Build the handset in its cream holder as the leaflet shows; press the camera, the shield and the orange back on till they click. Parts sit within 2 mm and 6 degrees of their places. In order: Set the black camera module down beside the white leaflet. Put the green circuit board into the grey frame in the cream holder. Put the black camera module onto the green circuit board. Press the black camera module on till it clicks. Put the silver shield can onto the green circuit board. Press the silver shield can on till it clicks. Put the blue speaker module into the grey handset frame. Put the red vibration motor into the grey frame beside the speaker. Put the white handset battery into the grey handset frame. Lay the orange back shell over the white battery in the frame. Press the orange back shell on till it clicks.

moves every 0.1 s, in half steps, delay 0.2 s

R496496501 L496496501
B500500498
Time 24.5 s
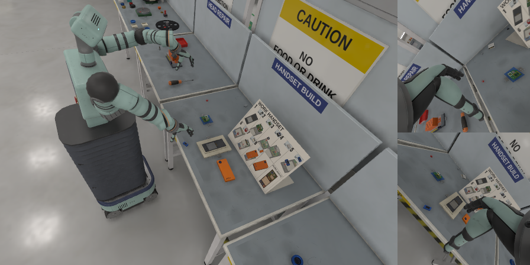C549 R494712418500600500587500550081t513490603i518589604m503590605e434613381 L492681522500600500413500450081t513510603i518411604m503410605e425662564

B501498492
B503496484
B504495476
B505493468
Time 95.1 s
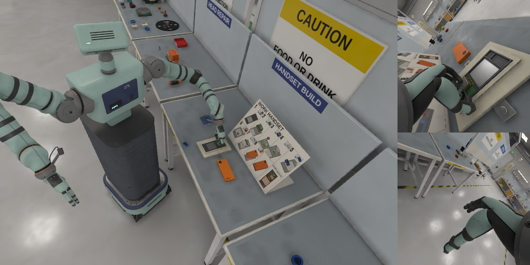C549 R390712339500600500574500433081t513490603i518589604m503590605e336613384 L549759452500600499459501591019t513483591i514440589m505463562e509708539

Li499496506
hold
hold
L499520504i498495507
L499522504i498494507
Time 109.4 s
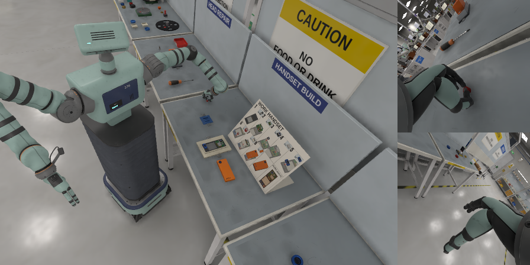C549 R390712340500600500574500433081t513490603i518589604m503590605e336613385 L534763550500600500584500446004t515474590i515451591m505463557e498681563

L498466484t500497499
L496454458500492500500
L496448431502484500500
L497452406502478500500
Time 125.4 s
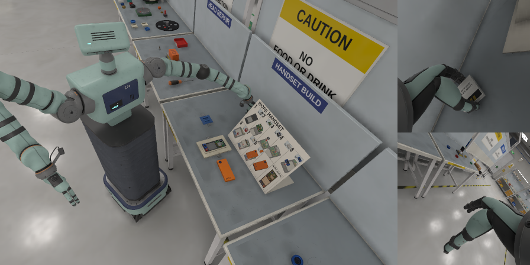C549 R391712340500600500574500433081t513490603i518589604m503590605e336613385 L609760516500600500401500517053t513495605i518429606m504429606e518694534

L431482475498562500500
L426486472498566500500
L423490470500568500500
L424494472500568502500
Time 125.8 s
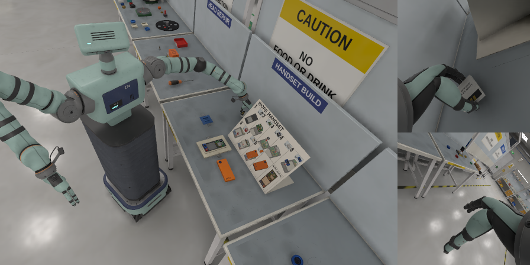C549 R390712340500600500574500433081t513490603i518589604m503590605e336613385 L596756511501600500415501553053t513495605i518429606m504429606e513689545

L424500472499568502500
L426506474499566502500
L437510477498560500500
L450512481498552500500e499518494
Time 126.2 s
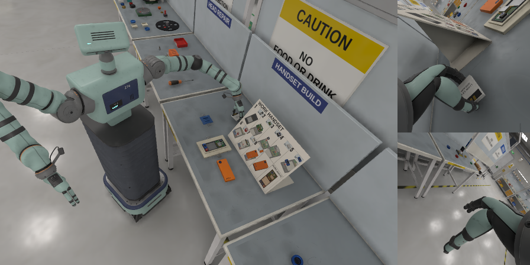C549 R391712340500600500574500433081t513490603i518589604m503590605e336613385 L580756505500600500451500587053t513495605i518429606m504429606e507690552

L466514487498538500500
L480516492499522502500
L489510496500510502500
L496502501
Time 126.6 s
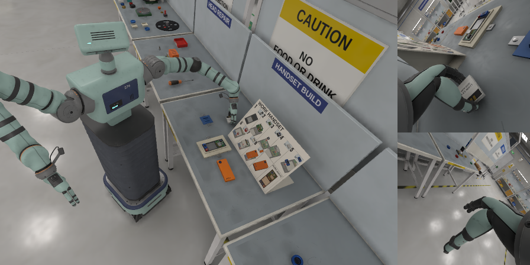C549 R391712340500600500574500433081t513490603i518589604m503590605e336613384 L571760501500600499484501599053t513495605i518429606m504429606e506695551

Lt501491500
L498498500
hold
hold
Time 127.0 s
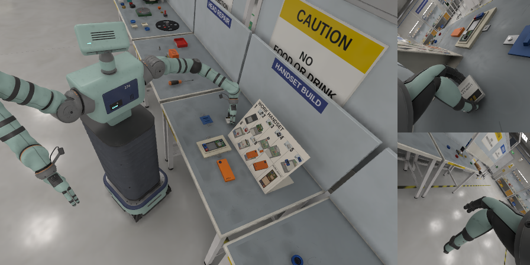C549 R391712340500600500574500433081t513490603i518589604m503590605e336613385 L571761501499600500486500599053t513495605i518429606m504429606e506696551

Lt500493500i500504500m500503500
Lt500498500i500501500m500501500
Lt500501500i500499500m500499500
Lt500501500i500499500m500499500
Lt500502500i500498500m500498500
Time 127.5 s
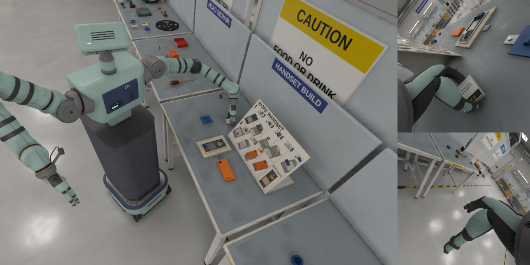C549 R391712340500600500574500433081t513490603i518589604m503590605e336613385 L571761501499600500485500599054t513495605i518429606m504429606e506696551

Lt500502500i500497500m500497500
Lt500504500i500496500m500496500
Lt500503500i500495500m500495500
Lt500501500
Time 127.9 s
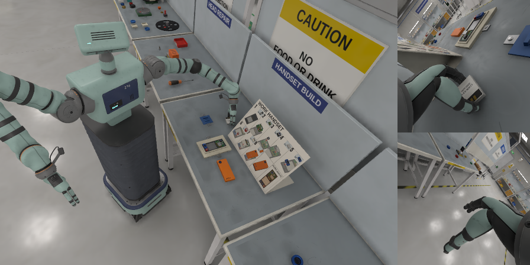C549 R391712340500600500574500433081t513490603i518589604m503590605e336613385 L571761501499600500485500599058t513497605i518427606m504427606e506696551

hold
hold
hold
L496478501
L498460500500496500500
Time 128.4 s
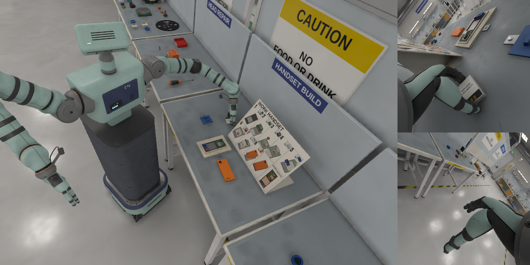C549 R391712340500600500574500433081t513490603i518589604m503590605e336613385 L571761501499600500485500599065t513500605i518422606m504422606e506696551

L498458500500480500500
L498462500500462498500
L498470500500448498500
L500478500500442500500
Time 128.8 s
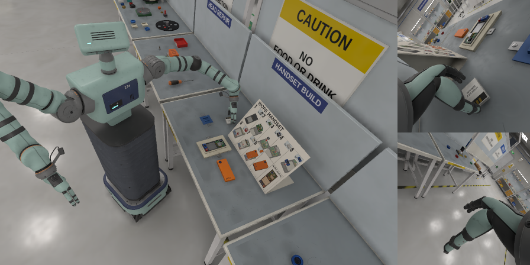C549 R391712340500600500574500433081t513490603i518589604m503590605e336613385 L571754501500600500475500597065t513500605i518422606m504422606e505688556

L500484500500438500500
L500488500500438500500
L498490500498440500500
L498490499498440500500
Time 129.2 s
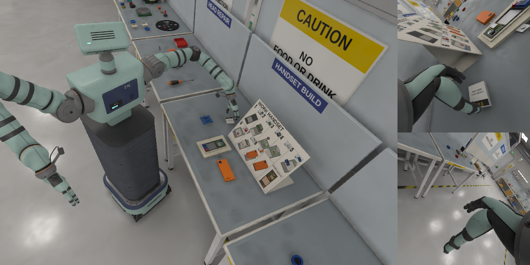C549 R390712340500600500574500433081t513490603i518589604m503590605e336613385 L571751501500600501440499580065t513500605i518422606m504422606e504677558

L498494499500438500500
L502496501500436498500
L505496503500436498500
L502500501500438498500
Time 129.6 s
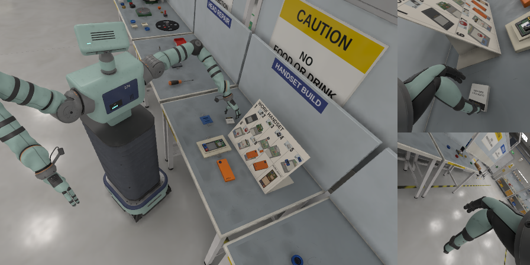C549 R391712340500600500574500433081t513490603i518589604m503590605e336613385 L571750501499600501408499540065t513500605i518422606m504422606e505670557

L500504500500446498500
L498506499500454500500
L498510499500466500500
L498510500500480500500
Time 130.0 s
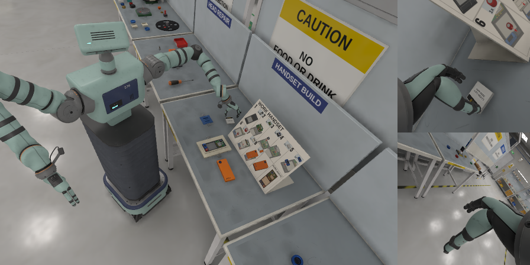C549 R391712340500600500574500433081t513490603i518589604m503590605e336613385 L572751501500600500400500502065t513500605i518422606m504422606e506677556

L498504500500492500500
hold
L498498500
hold
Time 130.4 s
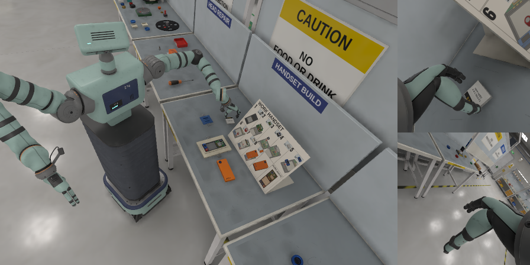C549 R391712340500600500574500433081t513490603i518589604m503590605e336613385 L572753501500600500401500484065t513500605i518422606m504422606e507682554

hold
hold
L499498502
hold
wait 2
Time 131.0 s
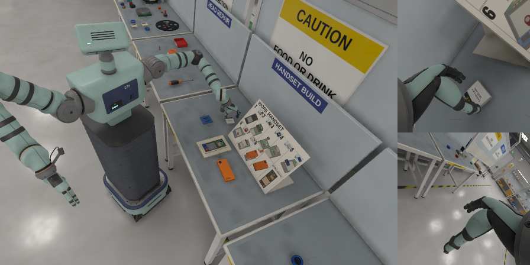C549 R391712340500600500574500433081t513490603i518589604m503590605e336613385 L572753501500600500401500484065t513500605i518422606m504422606e507683554

L497510503500498500500
L497524503
L497528503
L496528501
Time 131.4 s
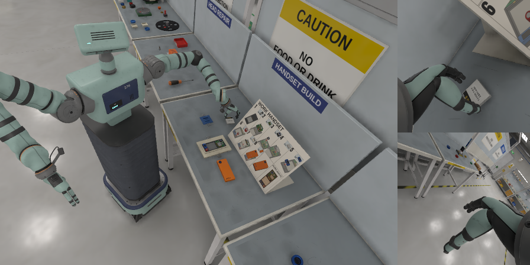C549 R391712340500600500574500433081t513490603i518589604m503590605e336613385 L571755501500600500401500484065t513500605i518422606m504422606e507684554

L498518500
L498506500
L498500500
hold
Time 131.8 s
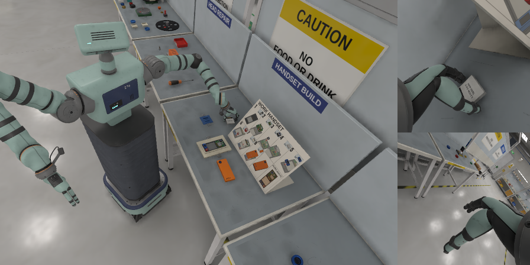C549 R391712340500600500574500433081t513490603i518589604m503590605e336613385 L571761501500600500401500483065t513500605i518422606m504422606e507688553

hold
Lt500497500i500502500m500502500
Lt500495500i500504500m500504500
Lm500504500
Lt499495500i500504500m500505500
Lt499495500i500504500m500505500
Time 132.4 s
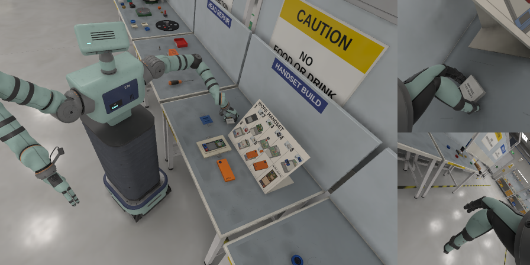C549 R391712340500600500574500433081t513490603i518589604m503590605e336613385 L571761501500600500401500484059t513497605i518425606m504425606e506689553

Li500504500m500505500
Lt500496500i500504500m500505500
Lt500496500i500504500m500505500
Lt500501500i500504500m500500499
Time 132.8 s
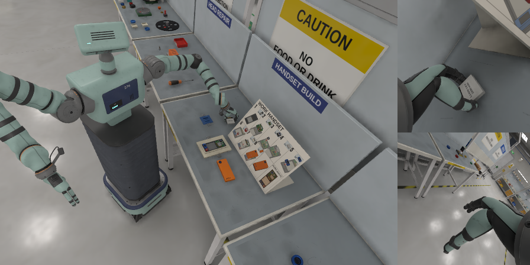C549 R391712340500600500574500433081t513490603i518589604m503590605e336613385 L571761501500600500401500484050t512492605i518429606m504430606e506689553

Lt500499500i500500499m500501499
Lt500494500i500502500m500502499
Lt501490500i500503500m500504500
Li500504500
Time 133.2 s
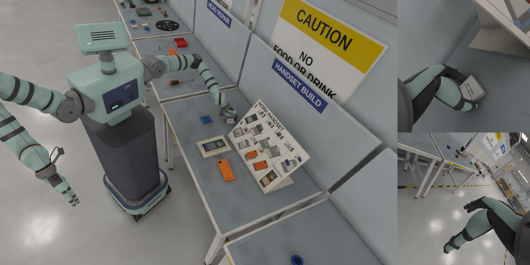C549 R391712340500600500574500433081t513490603i518589604m503590605e336613385 L571761501500600500401500484049t513492605i518431605m504431605e506689553

Li500505499
Lt500492499m500505499
Li500505500
Lm500504499
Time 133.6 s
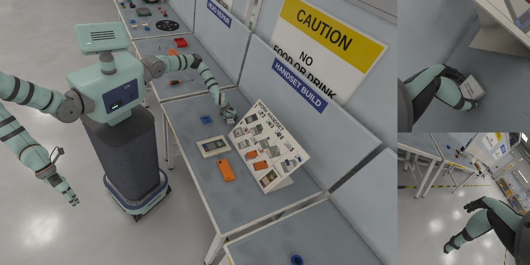C549 R391712340500600500574500433081t513490603i518589604m503590605e336613385 L571761501500600500401500484047t513491605i518431605m504431606e506689553

L498494500
L493478497
L486460491500502500500
L466448475500518500500
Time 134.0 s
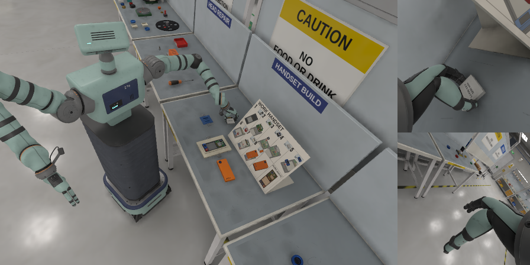C549 R391712340500600500574500433081t513490603i518589604m503590605e336613385 L571760501500600500401500484047t513491604i518432606m504432605e507688554

L443442456498536500500
L429448434496550501500
L421460418496560501500
L425472406496564501500
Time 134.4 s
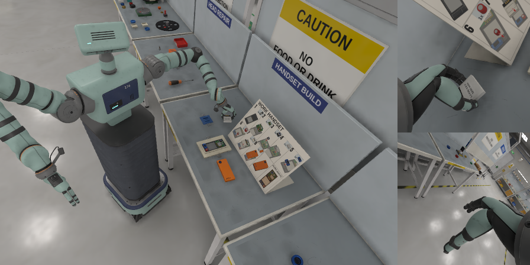C549 R390712340500600500574500433081t513490603i518589604m503590605e336613385 L560749492500600499400500507047t513491604i518432606m504432605e506677556

L434482402497566503500
L444490398495566503500
L450498397495564503500
L460508398495564503500
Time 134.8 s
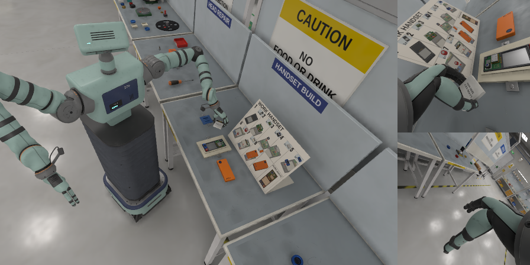C549 R390712340500600500574500433081t513490603i518589604m503590605e336613384 L547745473498600498412500548047t513491604i518432606m504432605e507677555

L471514402497564503500
L480522414497556503500
L489526433497546503500
L494528458497530503500
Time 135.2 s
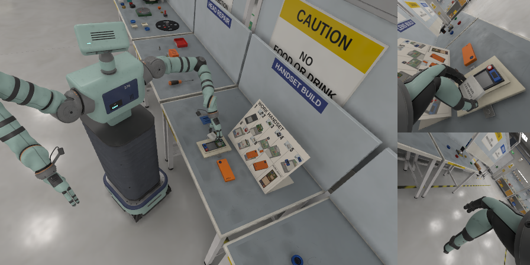C549 R391712340500600500574500433081t513490603i518589604m503590605e336613385 L540748452495600497444499583047t513491604i518432606m504432605e513688545

L497526478498514500500
L496516493
L498502499500502500500
hold
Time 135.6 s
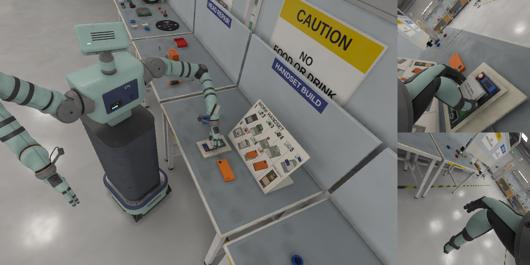C549 R391712339500600500574500433081t513490603i518589604m503590605e336613385 L539755443493600497460500592047t513491604i518432606m504432605e516696537

hold
L497500503498500499500
L493502506
L495504503
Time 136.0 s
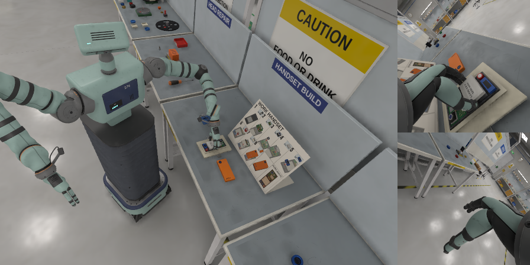C549 R391712339500600500574500433081t513490603i518589604m503590605e336613385 L538755443493600497461500592047t513491604i518432606m504432605e516696536

L497504503
L499502502
L500500500501500498500
L498500500504500491500
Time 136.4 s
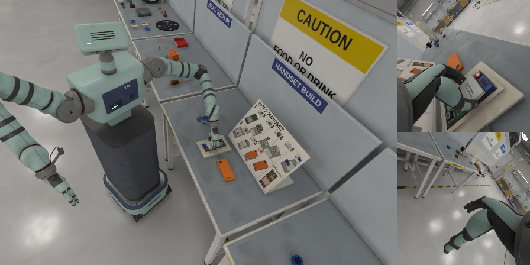C549 R390712340500600500574500433081t513490603i518589604m503590605e336613385 L538756444493600496461501592047t513491604i518432606m504432605e515697537

L496500501505500487500
hold
L498496500501500498500
hold
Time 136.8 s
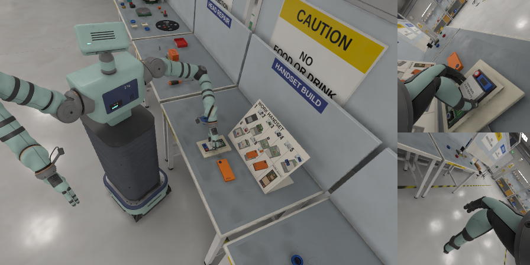C549 R391712340500600500574500433081t513490603i518589604m503590605e336613385 L538757444499600499461501592047t513491604i518432606m504432605e515698536

hold
Lt500494500i500503500m500503500
Lt500498500i500501500m500501500
Lt500501500i500499500m500499500
Lt500501500i500499500m500499500
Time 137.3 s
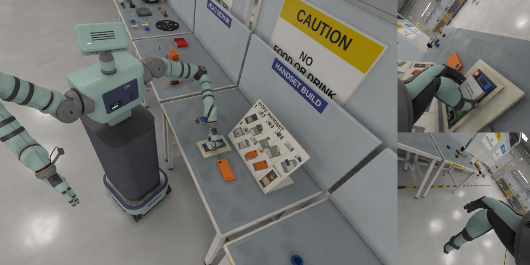C549 R391712340500600500574500433081t513490603i518589604m503590605e336613385 L538757444500600500461500592047t513491605i518431606m504431605e515698536

Lt500502500i500498500m500498500
Lt500502500i500497500m500497500
Lt500504500i500496500m500496500
Lt500502500
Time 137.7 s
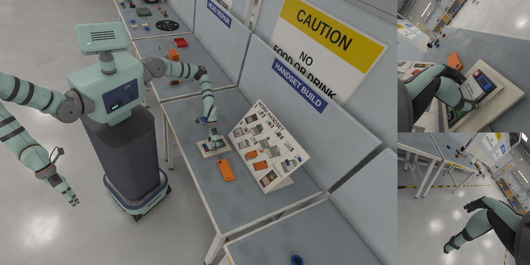C549 R390712340500600500574500433081t513490603i518589604m503590605e336613385 L538757444500600500461500592050t513493605i518430606m504430605e515698536

hold
hold
L500478498t500503500i500497500m500497500
L503458493500496500500t500506500i500494500m500494500
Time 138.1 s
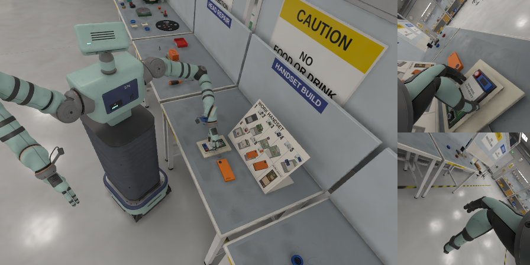C549 R390712340500600500574500433081t513490603i518589604m503590605e336613385 L538757444500600500461500592057t513496605i518426606m504426605e515698536

L511456477500476500500m500494500
L519466459500454500500
L525474447500442500500
L530482442500436498500
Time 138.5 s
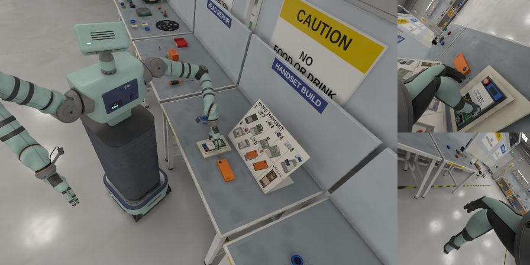C549 R390712340500600500574500433081t513490603i518589604m503590605e336613385 L540750440500600500450500586067t513501605i518421606m503421606e517696534

L531488438500434498500
L529492438500432500500
L527496438502432500500
L529500440501432498500
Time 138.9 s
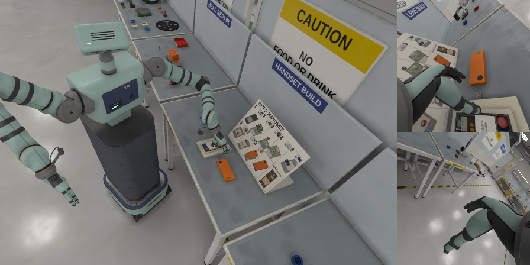C549 R391712339500600500574500433081t513490603i518589604m503590605e336613385 L547747427499600499415500553069t512502605i518421606m504420605e519704517

L530504442500434498500
L526510445500434498500
L522514452501440498500
L518518461501448498500
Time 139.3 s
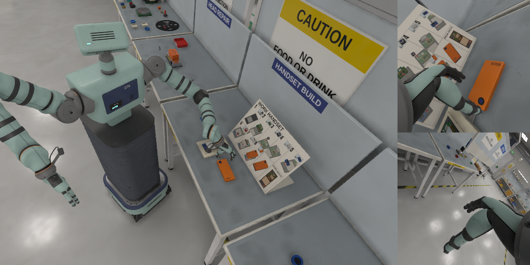C549 R390712339500600500574500433081t513490603i518589604m503590605e336613385 L554748414499600499400499505069t512502605i518421606m504420605e518709492

L511522475500462498500
L505522487500478500500
L501512498500490500500
L500502502
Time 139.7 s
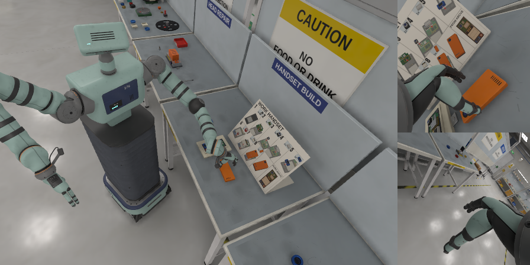C549 R390713339500600500574500433081t513490603i518589604m503590605e336613385 L557752406500600500404500471069t512502605i518420606m504420605e512708472

hold
hold
hold
hold
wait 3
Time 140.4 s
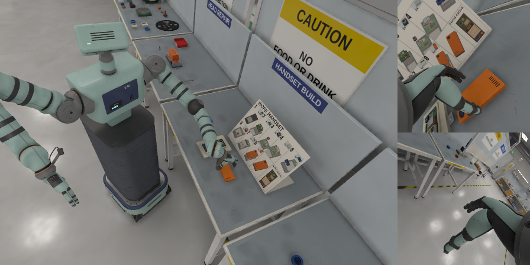C549 R390712339500600500574500433081t513490603i518589604m503590605e336613385 L557754405500600500405500468069t512502605i518420606m504420605e510708469

L499510504
L497524505
L497530505e498502500
L499528504
L500518502
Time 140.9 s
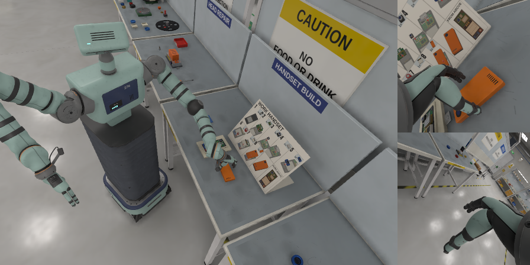C549 R390712339500600500574500433081t513490603i518589604m503590605e336613385 L557758406500600500405500468069t512502605i518420606m504420605e510708469

L499508502
hold
hold
hold
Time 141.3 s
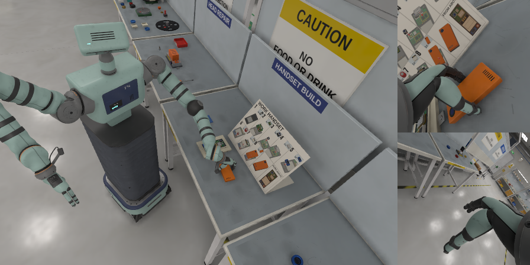C549 R390712339500600500574500433081t513490603i518589604m503590605e336613385 L557761406500600500405500468069t512502605i518420606m504420605e509709469

Lt500495500i500504500m500505500
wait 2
Lt500496500i500504500m500505500
Lt500496500i500504500m500505500
Lt500496500i500504500m500505500
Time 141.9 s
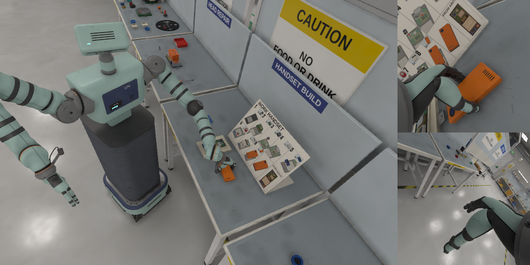C549 R390712339500600500574500433081t513490603i518589604m503590605e336613385 L557761406500600500405500468061t513497605i518424606m504424605e509709469

Lt500501500i500504500m500502500
Lt500497500i500501500m500501500
Lt500492500i500502500m500502500
Lt500490500i500503500
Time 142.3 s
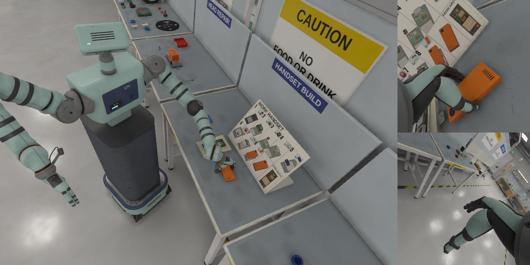C549 R390712339500600500574500433081t513490603i518589604m503590605e336613385 L557761406500600500405500468056t513496605i518428606m504427606e509709469

Li500505500m500503500
Lt500491500m500504499
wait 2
L499480504
L498462509498504500500
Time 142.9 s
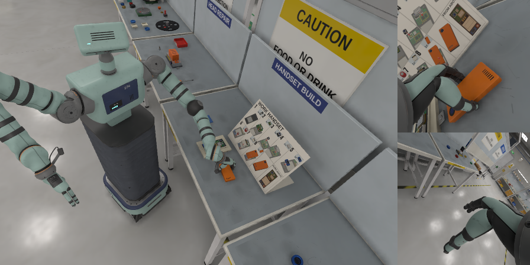C549 R390712339500600500574500433081t513490603i518589604m503590605e336613385 L557761406500600500405500468054t513494605i518428606m504428605e509709469

L493450522498518500500
L488446536500534500500
L485452549500548500500
L480460558500556500500e532492605
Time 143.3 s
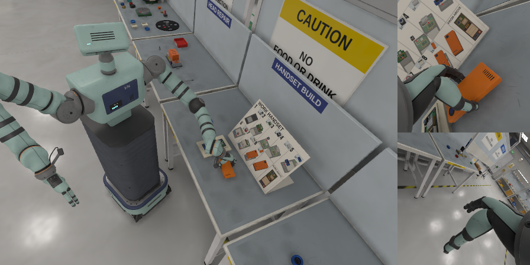C549 R390713339500600501574500433081t513490603i518589604m503590605e336613385 L556753409500600499403500478054t513494605i518428606m504428605e512709474

L477470561500560500500
L477480561502560501500
L477486561502560501500
L477490559500562502500
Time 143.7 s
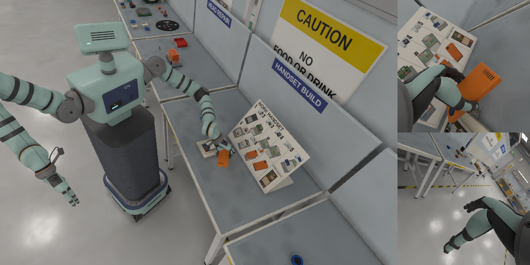C549 R390712340500600500574500433081t513490603i518589604m503590605e336613385 L552746420501600500402501520054t513494605i518428606m504428605e518708497

L479496558500562502500
L479502558500560502500
L480508556500560502500
L481512552498558500500
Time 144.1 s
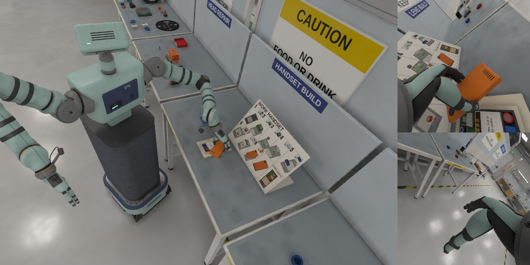C549 R390712340500600500574500433081t513490603i518589604m503590605e336613385 L547745433500600500421500561054t512494605i518428606m504428605e519703519

L485516542498550500500
L489520531500540500500
L492522520500528500500
L494522512500514502500
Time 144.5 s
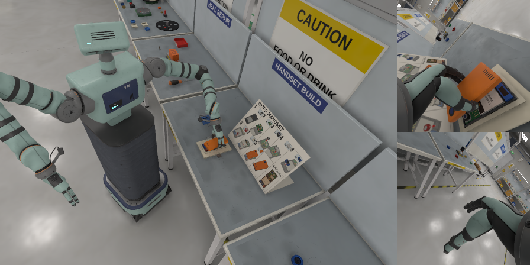C549 R390712340500600500574500433081t513490603i518589604m503590605e336613385 L543748443501600500451500587054t512494605i518428606m504428605e517696534

L497512507500506502500
hold
hold
hold
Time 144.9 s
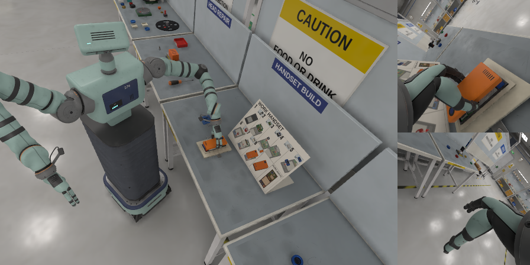C549 R391712340500600500574500433081t513490603i518589604m503590605e336613385 L542752445500600500461500592054t512494605i518428606m504428605e516696537

hold
Lt501491500i499505500
L498498499
hold
L498496500
hold
